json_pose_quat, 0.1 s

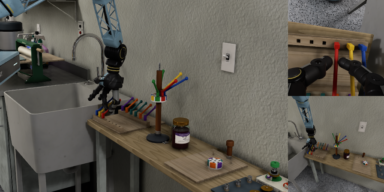R 542 390 79, -13 -2 -99, -57 82 6, 10, tips 0 -19 176, 30 125 157, 0 14 177, -30 125 157. Camera 579 -1423 612, 7 96 -25, 100 -7 1
{"arm": {"position": [0.542, 0.390, 0.079], "rotation": [0.064, 0.300, -0.952, -0.012], "gripper": 0.010, "thumb": [0.000, -0.019, 0.176], "index": [0.030, 0.125, 0.157], "middle": [0.000, 0.014, 0.177], "ring": [-0.030, 0.125, 0.157]}}

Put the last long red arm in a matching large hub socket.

{"arm": {"position": [0.542, 0.389, 0.077], "rotation": [0.064, 0.300, -0.952, -0.010], "gripper": 0.002, "thumb": [0.000, -0.013, 0.176], "index": [0.030, 0.125, 0.156], "middle": [0.000, 0.011, 0.178]}}
